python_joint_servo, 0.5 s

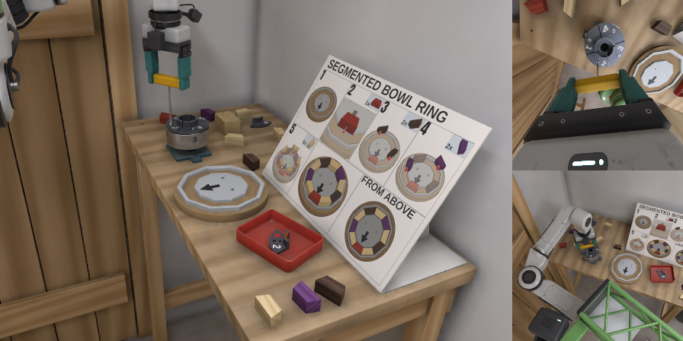R joints -17 98 80 97 -99 -99 132, 714 -254 186, 0 0 -100, -55 -83 0, 75. Torso joints 356. Base. Camera -337 -327 527, 87 -11 -48, -11 -99 4
arm.servo_j([-0.295, 1.708, 1.397, 1.689, -1.729, -1.723, 2.310])
arm.gripper.move(0.075)
torso.move(0.356)
base.move(0.000, 0.000, 0.000)

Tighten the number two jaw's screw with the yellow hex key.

arm.servo_j([-0.294, 1.715, 1.386, 1.682, -1.738, -1.734, 2.408])
arm.gripper.move(0.065)
